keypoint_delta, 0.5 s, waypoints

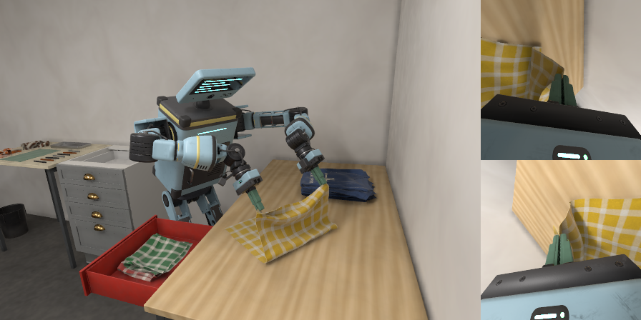R 44 455 938, 40 78 -48, -49 62 61, 2. L 305 442 1113, 39 73 -55, 42 -68 -60, 2. Base. Camera 1448, -1 29 96, 100 5 0

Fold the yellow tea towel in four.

R494496510495492487502488482 L500500500498503503502497497 B500500500
